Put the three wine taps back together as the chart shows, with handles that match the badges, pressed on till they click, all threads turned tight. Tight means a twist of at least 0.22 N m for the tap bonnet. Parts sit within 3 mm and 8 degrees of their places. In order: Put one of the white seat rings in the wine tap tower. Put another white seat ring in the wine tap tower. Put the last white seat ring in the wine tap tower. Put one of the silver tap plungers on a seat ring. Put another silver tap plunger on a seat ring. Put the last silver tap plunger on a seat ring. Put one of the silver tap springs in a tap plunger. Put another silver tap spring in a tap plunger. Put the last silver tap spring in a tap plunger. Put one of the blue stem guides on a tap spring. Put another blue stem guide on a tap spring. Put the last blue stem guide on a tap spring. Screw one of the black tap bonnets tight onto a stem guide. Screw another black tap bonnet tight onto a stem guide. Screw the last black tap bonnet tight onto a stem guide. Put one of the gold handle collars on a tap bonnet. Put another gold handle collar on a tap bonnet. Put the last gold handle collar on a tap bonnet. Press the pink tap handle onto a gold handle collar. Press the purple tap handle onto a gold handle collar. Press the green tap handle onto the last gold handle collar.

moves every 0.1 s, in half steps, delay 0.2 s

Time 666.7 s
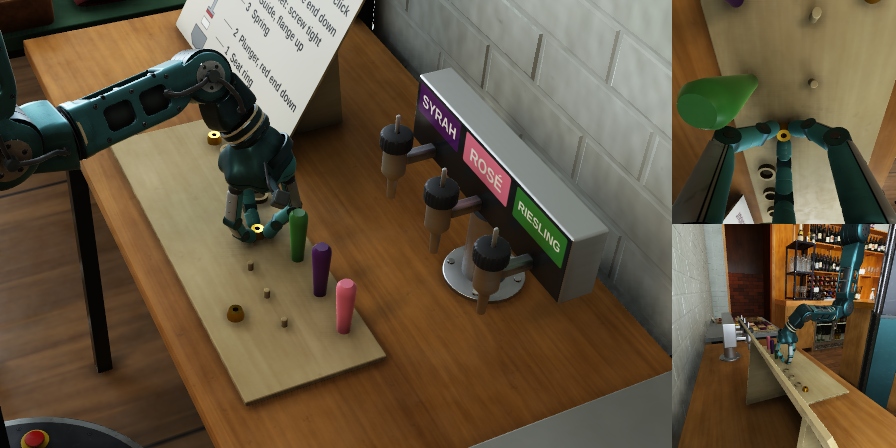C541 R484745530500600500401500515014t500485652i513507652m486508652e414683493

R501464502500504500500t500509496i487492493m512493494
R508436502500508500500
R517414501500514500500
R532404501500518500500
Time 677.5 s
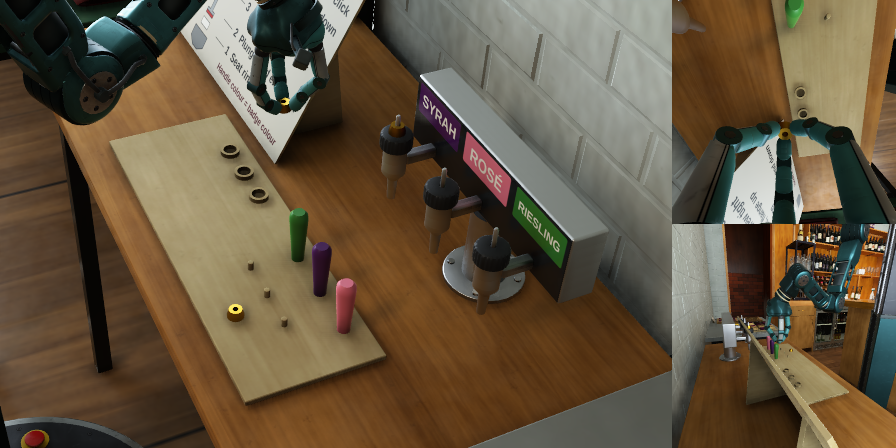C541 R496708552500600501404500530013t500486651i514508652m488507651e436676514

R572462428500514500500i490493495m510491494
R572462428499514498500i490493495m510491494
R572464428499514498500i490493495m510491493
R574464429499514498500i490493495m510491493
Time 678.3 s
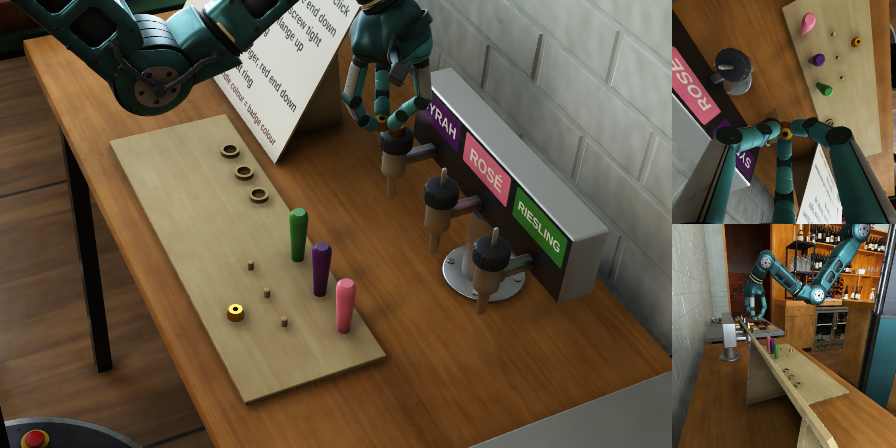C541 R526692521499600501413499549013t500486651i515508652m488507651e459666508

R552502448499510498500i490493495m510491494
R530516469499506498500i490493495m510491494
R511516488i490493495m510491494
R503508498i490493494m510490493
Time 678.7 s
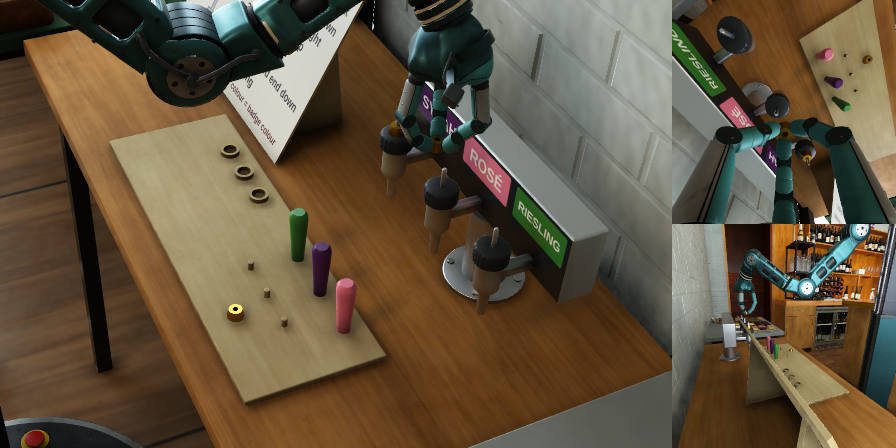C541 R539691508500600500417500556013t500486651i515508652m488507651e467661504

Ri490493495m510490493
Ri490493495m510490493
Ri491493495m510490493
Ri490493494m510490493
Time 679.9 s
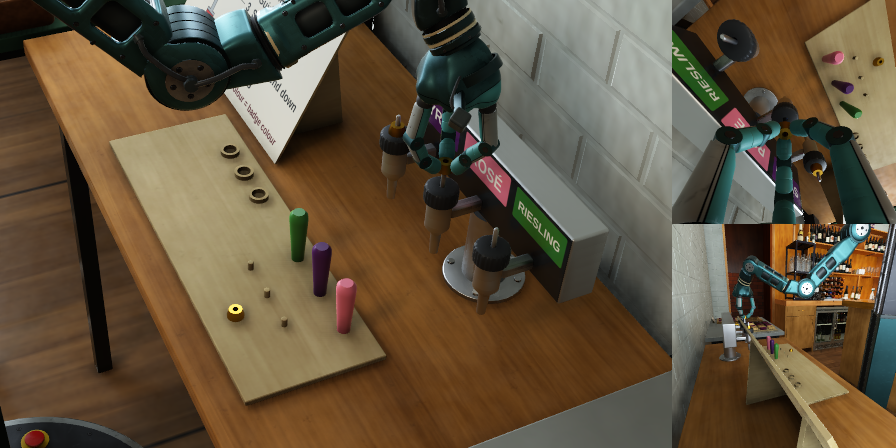C541 R541696508500600500418500557013t500486651i515508652m488507651e466662504

Ri491493496m510490493
R500502500i491493496m510490493
R500516500i491493495m510490493
R500528500i491493495m510490493
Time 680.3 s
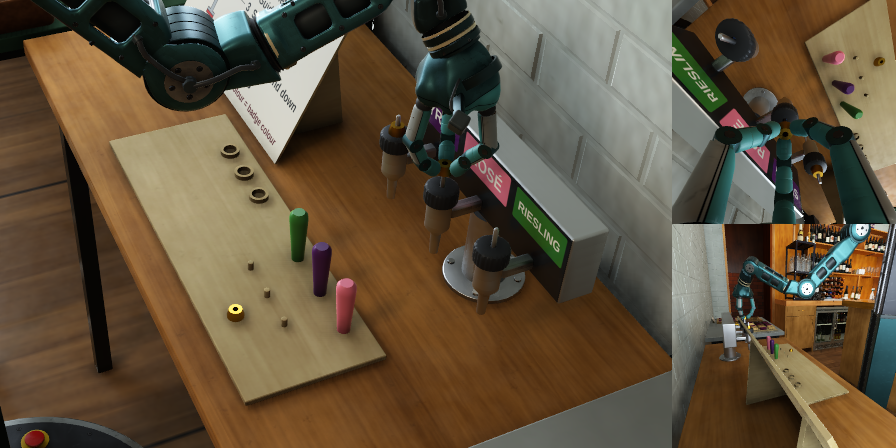C541 R541696508500600500418500557013t500486651i515509652m488507651e466662504

R500526500i491493495m510490493
R500516500i491493495m510490493
Ri491493495m510490493
Ri491493495m510490493
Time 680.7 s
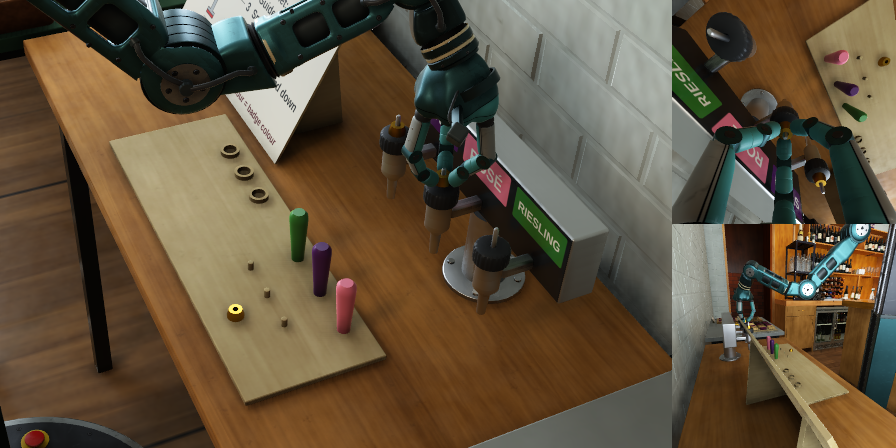C541 R541701508500600500418500557013t500486651i515509652m488507651e465663503

Ri491493495m510490493
Ri491493495m510489493
Rt500506497i493495496m508492495
Rt500502499i498498499m503497498
Rt500499500i501500500m499500500
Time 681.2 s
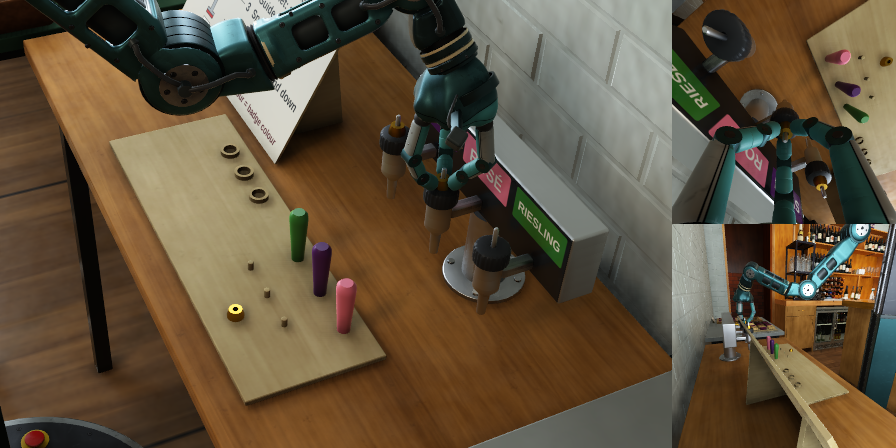C541 R541702508500600500418500557013t500486651i515509652m488507651e464663503

R500498500t500499500i501501500m499501500
R499494498t500498500i502501500m499501500
R496474498t500498500i502501500m498501500
R488456496t500494500i504503500m494503500
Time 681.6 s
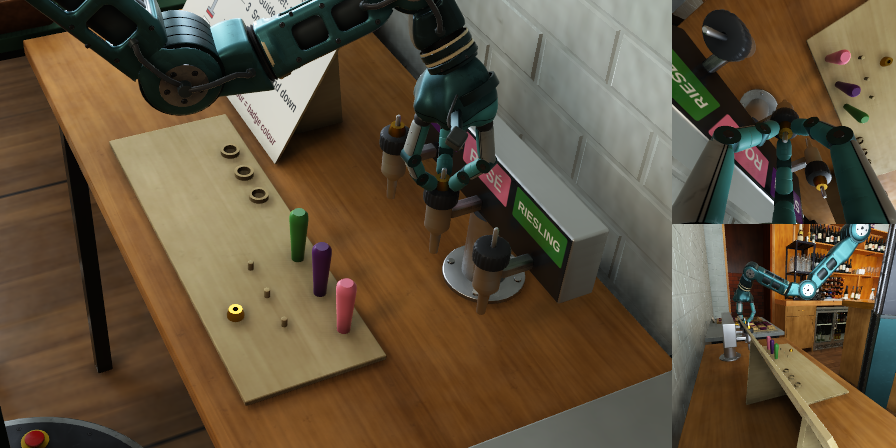C541 R541701508500600500418500557017t500484651i517510653m487508652e464663503

R457456489t500494501m494504501
R426470481t500495501m495503501
R406494475t500497501m497502501
R400514474
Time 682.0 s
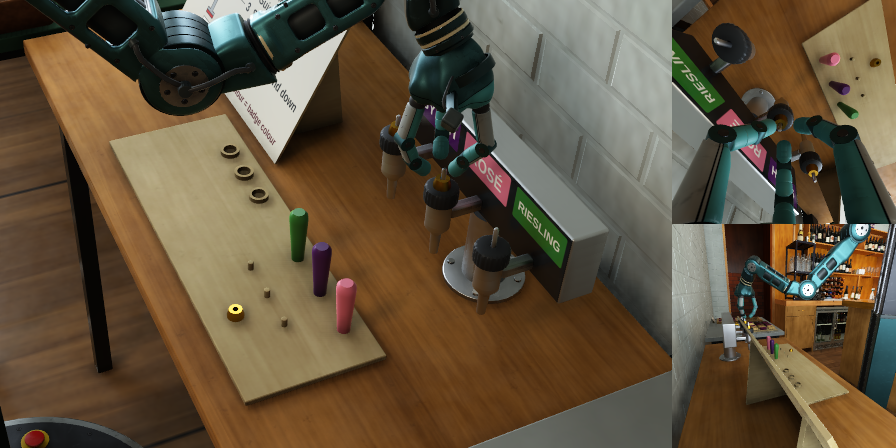C541 R535694506501600500418501557028t500478652i520512653m482511652e460666502

R400530474499502503500
R404538476t500499500
R407546477
R408550475
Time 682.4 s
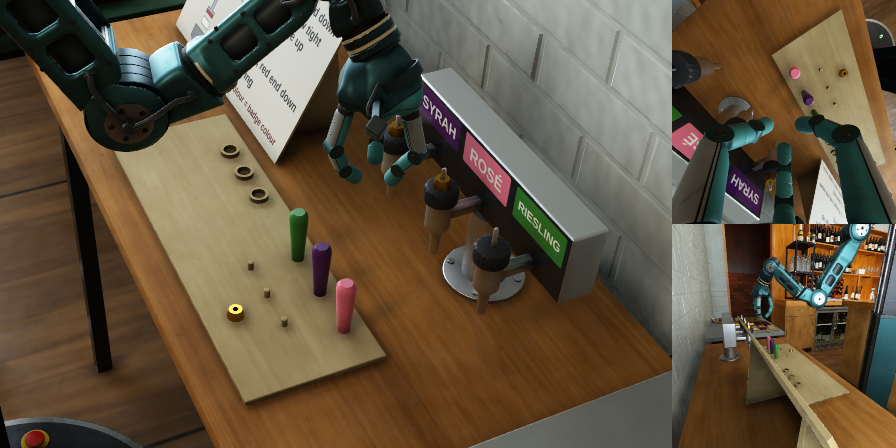C541 R514697501501600500418501557031t500476652i521512653m480512653e443676498

R411554476
R417558477
R423566480
R430574483
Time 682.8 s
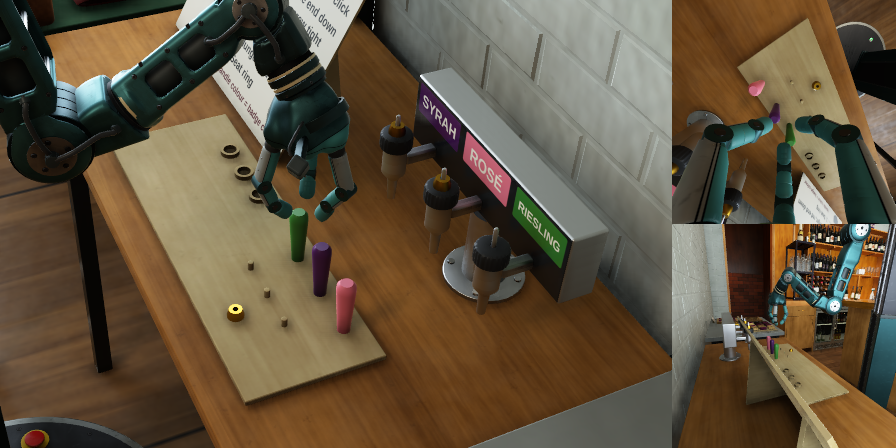C541 R495708496500600500418500558032t500476652i521512653m480512653e421683493

R444582486
R457586489500502500500
R477574493
R492554498
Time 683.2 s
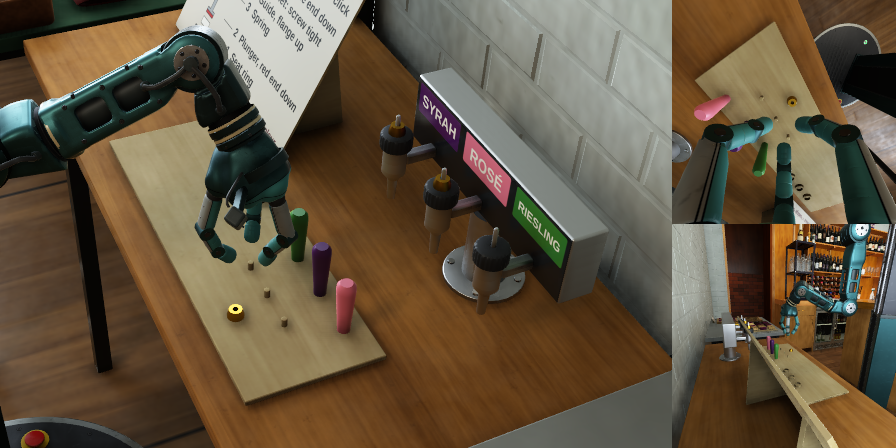C541 R481724493500600500418500558032t500476652i521512653m480512653e403683489

R500530500
R500512500
R500504500
hold
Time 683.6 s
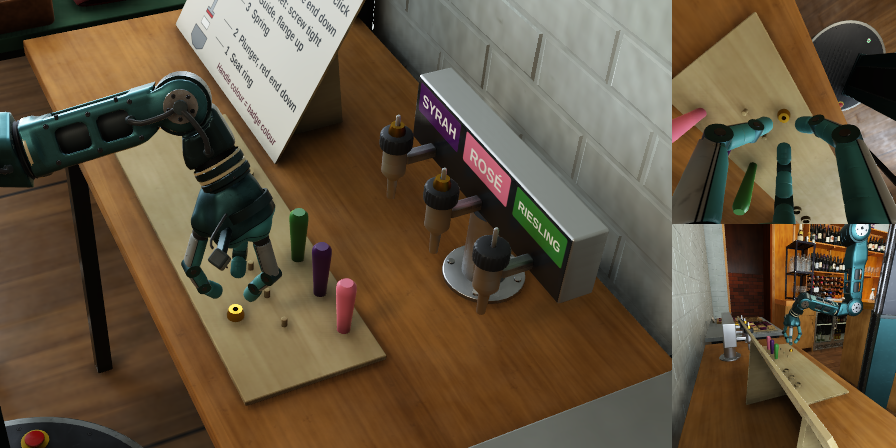C541 R479734492500600500419500558032t500476652i521512653m480512653e401683488

hold
hold
hold
R500518500
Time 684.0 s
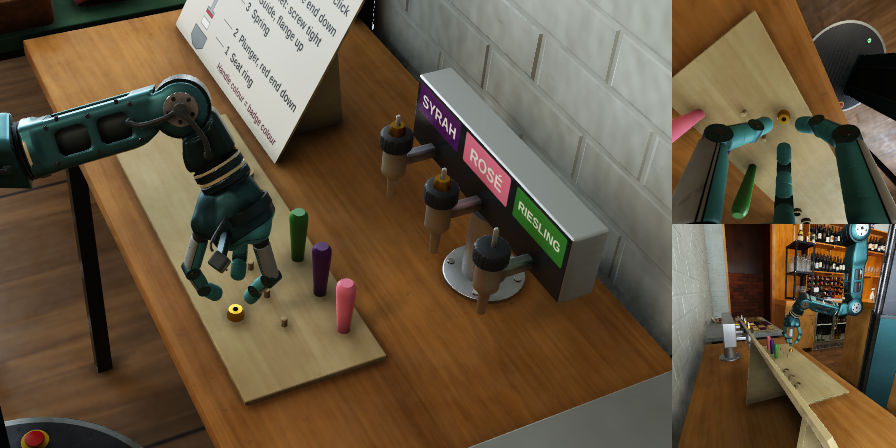C541 R479734492500600500419500558032t500476652i521512653m480512653e401683488

R500538500
R500544500
R500538500
R500528500
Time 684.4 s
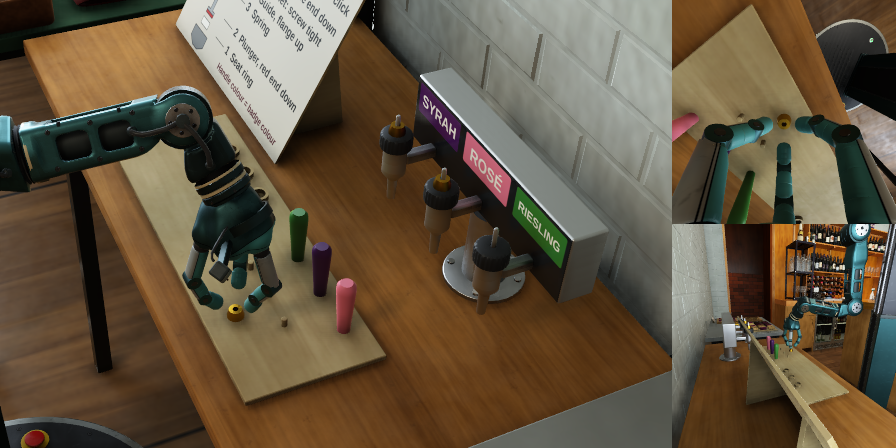C541 R479740492500600500419500558032t500476652i521512653m480512653e401683488

R500518500
hold
R500502500
hold
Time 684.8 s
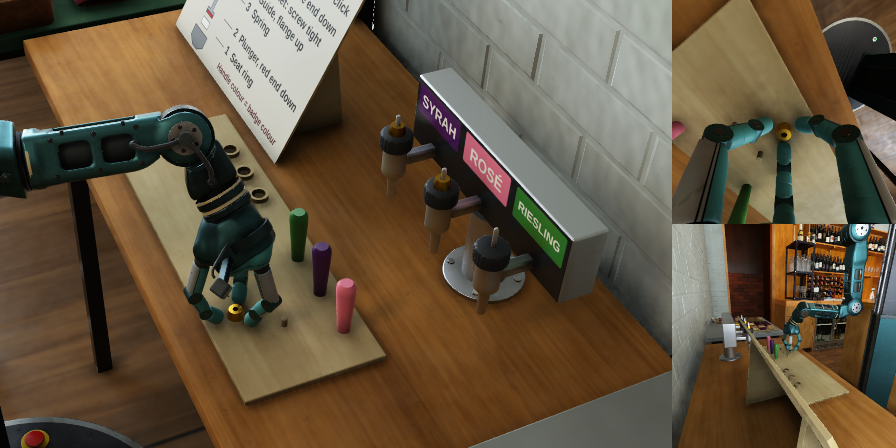C541 R479744492500600500419500558032t500476652i521512653m480512653e401683488

Rm499501500
Rt500503500i497499500m502499500
Rt500508500i496497500m504497500
Rt500505500
Rt500505500i495497500m505497500
Rt500504500i494497499m505497500
Ri495497500
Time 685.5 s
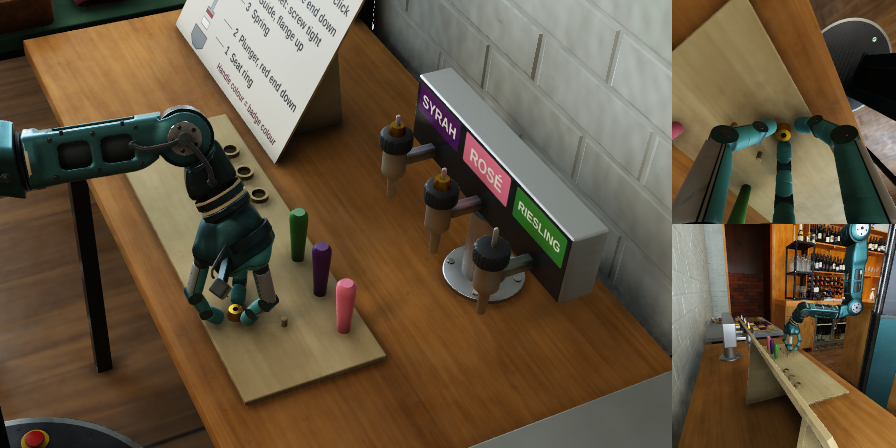C541 R479744492500600500419500558023t500482652i519511653m483510653e401683488

Rt500501499i497498498m503499498
Rt500505497i494497496m507496496
Rt500509495i489494493m511493493
Rt500510495i488493494m512493493
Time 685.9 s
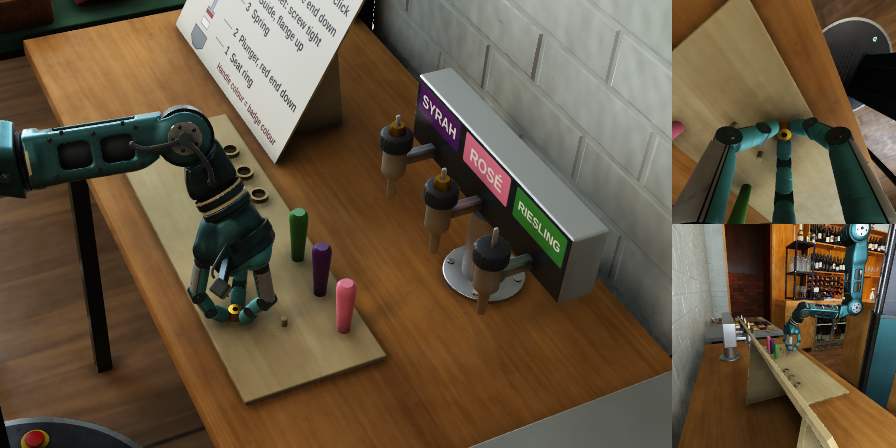C541 R479744492500600500419500558016t500484652i515508652m486508652e401683488

Ri490494495
hold
hold
R502474499
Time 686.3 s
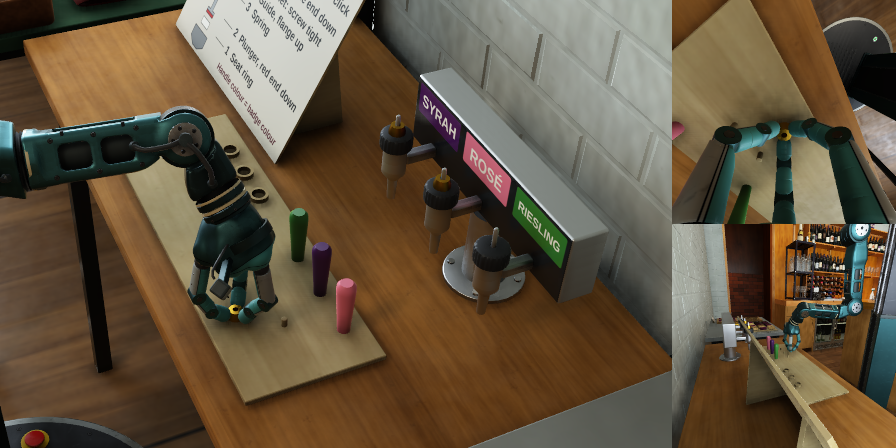C541 R479745492500600500419500558013t500485651i513508651m487507651e401683488

R504446500
R519424497
R537414495
R557412492
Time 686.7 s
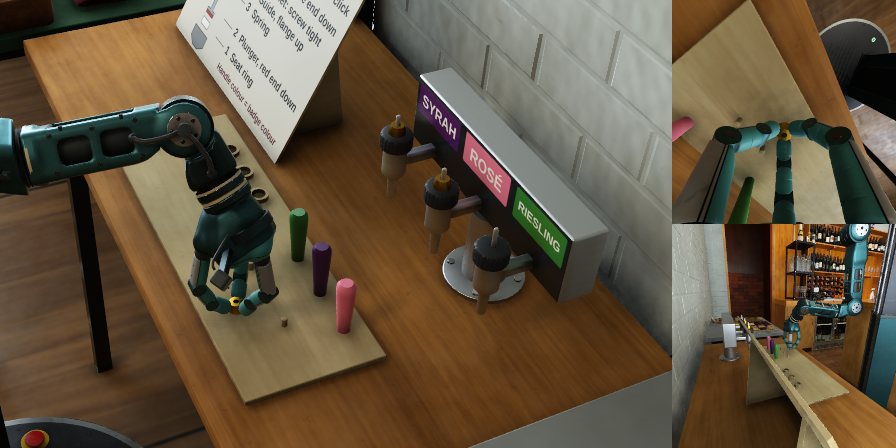C541 R480737492500600500419500558013t500485651i513508651m487507651e402683489

R568420492501498502500
R578428488
R582434488
R585438488
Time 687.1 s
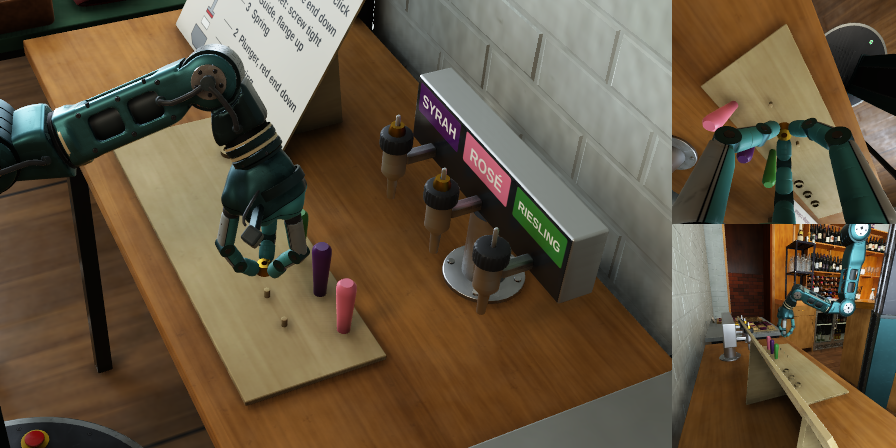C541 R492719490500600500418500558013t500485651i513508651m487507651e419683492

R586440490
R590444488
R591446487
R591450487
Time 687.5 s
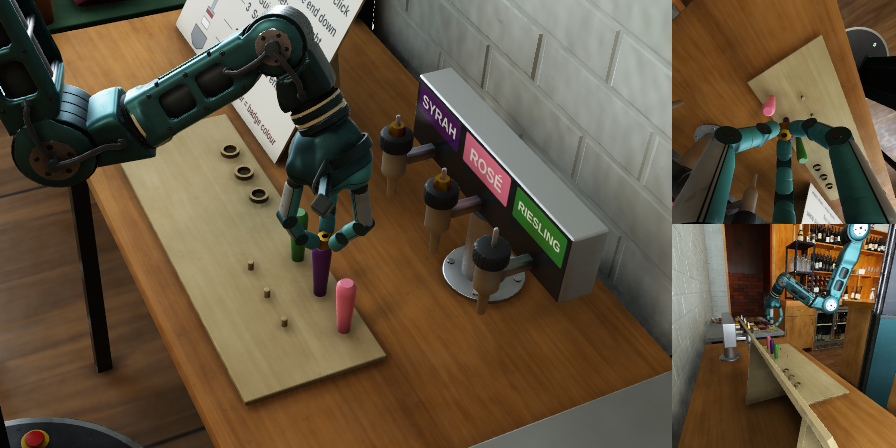C541 R510706488499600500418499558013t500485651i513508651m487507651e440678493

R591452487499498498500
R594454487
R596456486
R596464486
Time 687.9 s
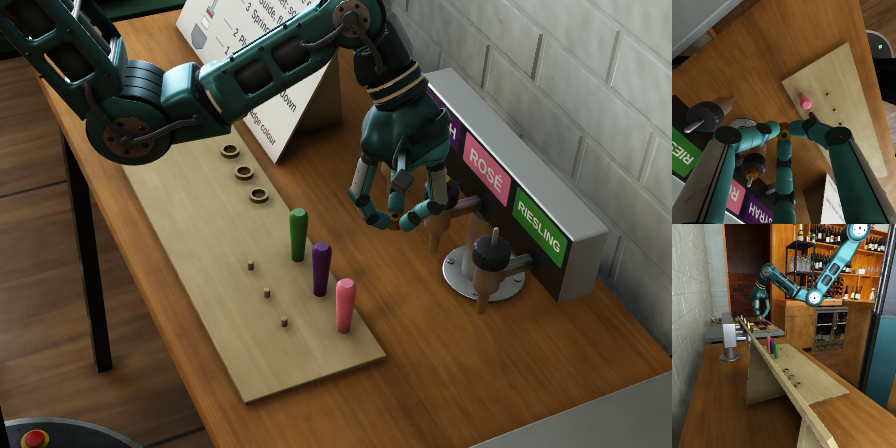C541 R530696485499600500418499557013t500485651i513508651m487507651e460668492

R592474489
R568494492
R539514494i491493495m511492494
R515518498i491493495m511492494
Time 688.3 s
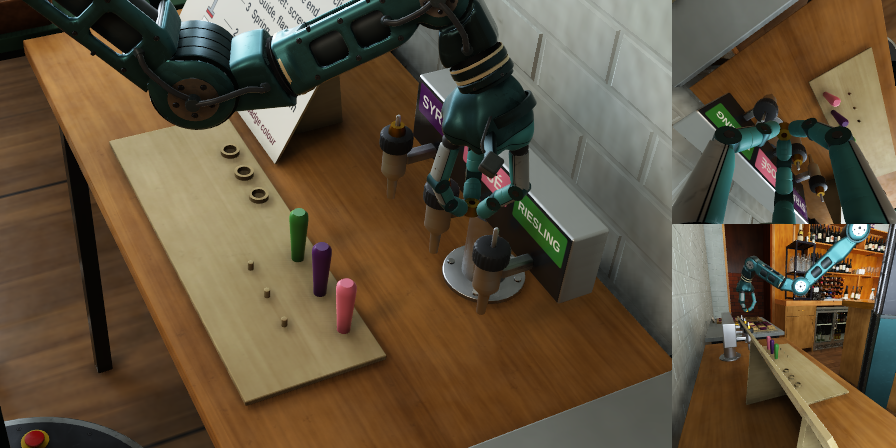C541 R550689482499600500418499557013t500485651i513508651m487507651e475654491

R502510499i491493495m511492494
Ri491493495m510492494
R498502501i491493495m510492494
Ri491493495m510492494
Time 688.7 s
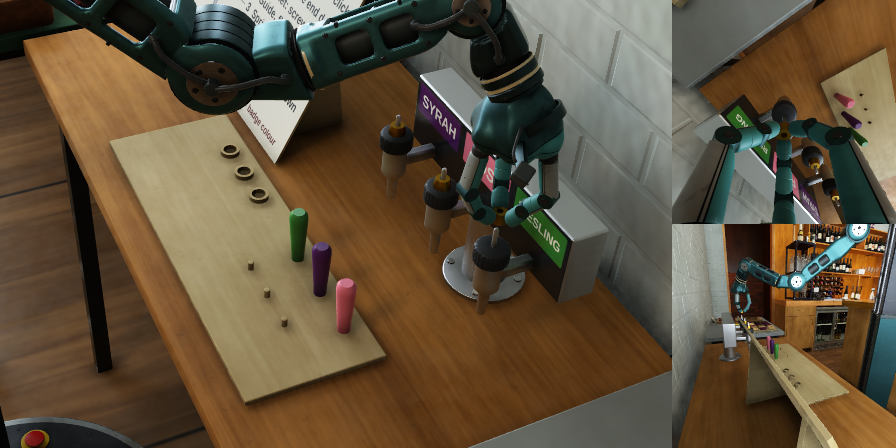C541 R553692481500600500418500557013t500485651i513508651m487507651e475654491

Ri491493495m510492494
R500502500i491493495m510492494
R500508500i491493495m510492494
R500516500i491493495m510492494
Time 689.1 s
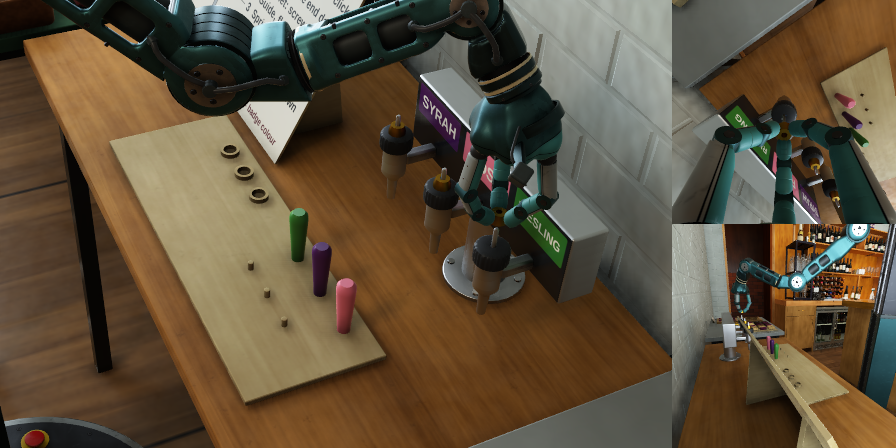C541 R553692482500600500418500557013t500485651i513508651m487507651e475654491

R500520500i491493495m510492494
R500516500i491493495m510492494
R500508500i491493495m510492494
Ri491493495m510492494
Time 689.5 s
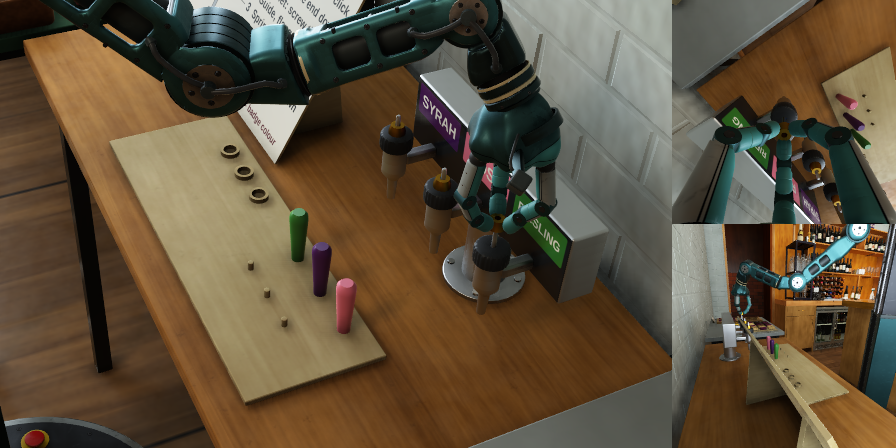C541 R553696482500600500418500557013t500485651i513508651m487507651e474655491

Ri491493495m510492494
Ri491493495m510492494
R499502498i491493495m510492494
R499516498i491493495m510492494
R500528500i491493495m510492494
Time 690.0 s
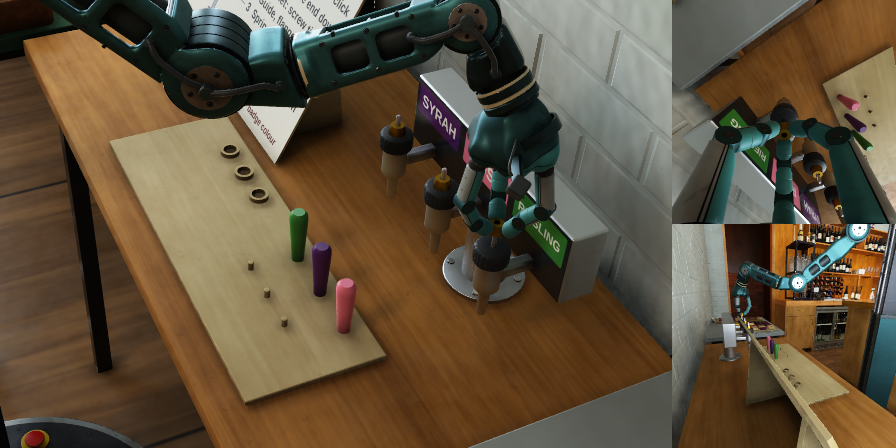C541 R553696482500600500418500557013t500485651i513508651m487507651e474655491

R500526500i491493495m510492494
R500516500i491493495m510492494
R500508500i491493495m510492494
Ri491492495m510492494
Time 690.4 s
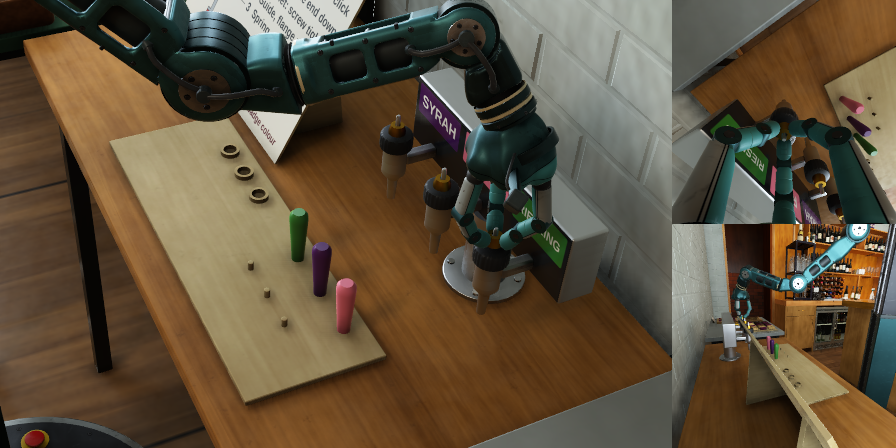C541 R553701481500600500418500557013t500485651i513508651m487507651e473656491

Ri491492495m510492494
Ri491492495m510491494
Rt500507497i493494497m508494496
Rt500502499i498498499m503498499
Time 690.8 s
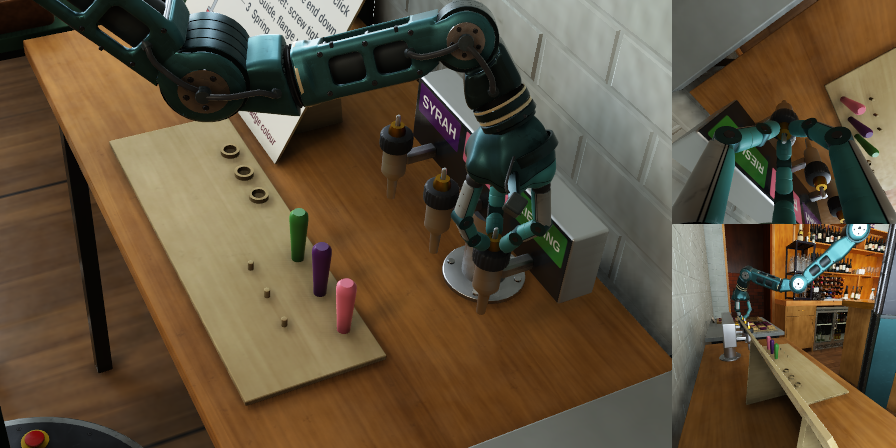C541 R553702482500600500418500557013t500485651i513508651m487507651e473656491

R500498500t500499500i501500500m499500500
Rt500499500
R497494499t500498499i501501499m499501499
R484480494t500498499i502501499m498501499
